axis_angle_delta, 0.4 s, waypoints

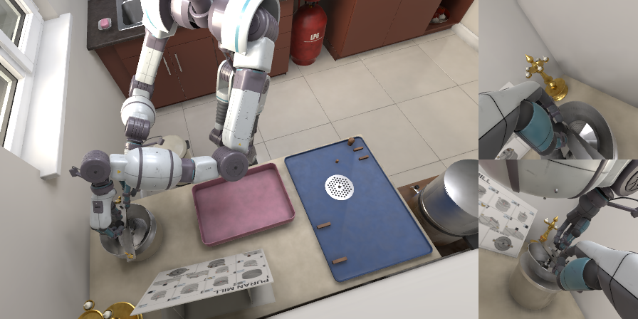R 675 11 160, 40 13 -91, 87 26 42, 0, tips 45 96 117, 40 136 150, 8 50 80. L 805 83 217, -4 -1 -100, -85 -52 4, 19, tips 22 -37 153, 29 -78 154, 6 -75 155. Base. Camera 752 675 1113, -37 -35 -86, -56 83 -9

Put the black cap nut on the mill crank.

right position: -0.1 0.0 0.0; thumb: 0.0 0.0 0.0; index: 0.0 -0.1 0.0; middle: 0.0 0.0 0.0
left position: 0.0 0.0 -1.0; rotation: -0.51 0.84 -0.19 0.2; gripper: 0.4; thumb: 0.0 -0.9 -0.2; index: 0.1 0.6 -0.2; middle: 0.0 0.3 -0.1
base: 0.0 0.0 0.0
